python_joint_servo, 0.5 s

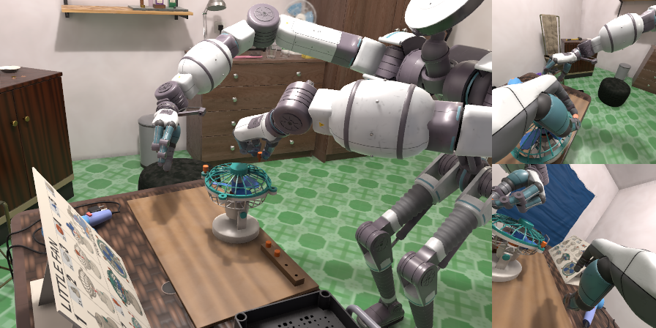R joints 146 40 -139 76 35 36 66, 935 -175 872, 28 49 -82, 41 71 57, 38, tips 21 18 153, 21 98 154, 9 54 93. L joints 132 42 -97 98 124 -46 8, 731 -20 930, -41 -38 -83, -68 73 1, 0, tips 21 -44 153, 24 -72 155, 9 -56 79. Torso joints 282. Base. Camera 1245 836 1338, -45 -80 -40, -88 47 5
right.servo_j([2.542, 0.691, -2.423, 1.323, 0.614, 0.630, 1.148])
right.gripper.move(0.038)
right.move_thumb(0.021, 0.018, 0.153)
right.move_index(0.021, 0.098, 0.154)
right.move_middle(0.009, 0.054, 0.093)
left.servo_j([2.312, 0.730, -1.694, 1.708, 2.157, -0.801, 0.138])
left.gripper.move(0.000)
left.move_thumb(0.021, -0.044, 0.153)
left.move_index(0.024, -0.072, 0.155)
left.move_middle(0.009, -0.056, 0.079)
torso.move(0.282)
base.move(0.000, 0.000, 0.000)

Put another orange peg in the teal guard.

right.servo_j([2.541, 0.692, -2.423, 1.323, 0.614, 0.631, 1.147])
right.move_middle(0.009, 0.055, 0.093)
left.servo_j([2.254, 0.671, -1.654, 1.641, 2.185, -0.828, 0.064])
left.move_thumb(0.023, -0.051, 0.151)
left.move_index(0.026, -0.064, 0.153)
left.move_middle(0.009, -0.056, 0.078)
